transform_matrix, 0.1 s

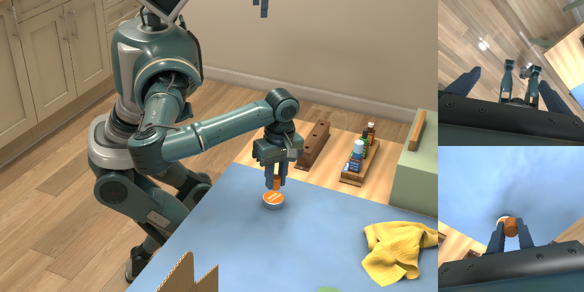R 278 -491 905, -1 0 -100, -96 -29 1, 23. L 377 177 1101, 0 0 -100, 0 -100 0, 110. Base. Camera -10 -1495 1687, 12 83 -55, 99 -15 0
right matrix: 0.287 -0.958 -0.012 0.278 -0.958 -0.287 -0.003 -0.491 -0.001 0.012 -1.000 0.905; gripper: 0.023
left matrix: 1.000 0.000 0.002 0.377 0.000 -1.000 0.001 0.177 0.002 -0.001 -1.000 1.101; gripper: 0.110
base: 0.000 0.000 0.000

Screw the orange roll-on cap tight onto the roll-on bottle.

right matrix: 0.473 -0.881 -0.006 0.325 -0.881 -0.473 -0.006 -0.447 0.003 0.008 -1.000 0.912; gripper: 0.000
left matrix: 1.000 0.000 0.001 0.377 0.000 -1.000 0.000 0.177 0.001 0.000 -1.000 1.100
